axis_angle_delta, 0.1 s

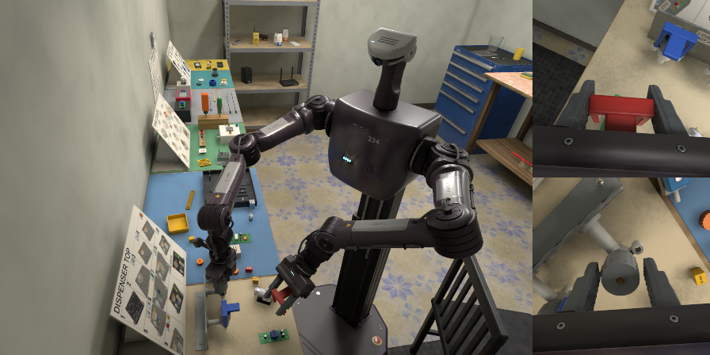R 585 -158 96, 0 1 -100, -93 -37 0, 45. L 551 42 177, 65 -15 -74, -21 -98 0, 54. Base. Camera 1005 438 1037, -58 -58 -58, -73 69 4

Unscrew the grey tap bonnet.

right position: -0.1 0.0 -0.1; rotation: -0.02 0.00 -1.00 26.7
left position: 0.0 0.0 0.0; gripper: 4.4
base: 0.0 0.0 0.0
